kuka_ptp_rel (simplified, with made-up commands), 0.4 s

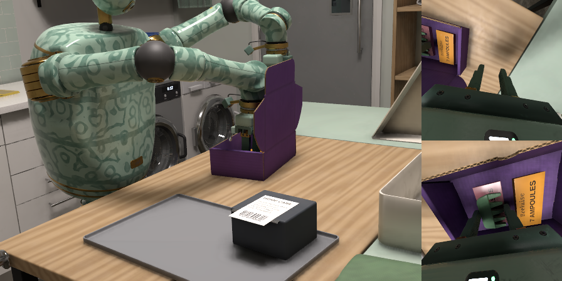R joints 110 -1 -111 72 -97 89 -137, 509 41 39, -6 -1 -100, 1 100 -1, 52. L joints 141 50 -128 104 -96 95 -165, 491 290 160, 0 0 -100, -1 100 0, 34. Torso joints 265. Base. Camera 1077 -1191 459, -47 84 -26, 88 47 -6

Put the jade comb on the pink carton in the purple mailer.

R: PTP_REL {A1 -0.70, A2 -0.32, A3 -0.30, A4 -0.77, A5 -0.04, A6 -0.27, A7 -0.59}
R: GRIP(47.6)
L: PTP_REL {A1 0.02, A2 -0.09, A3 0.06, A4 -0.01, A5 0.05, A6 0.05, A7 0.05}
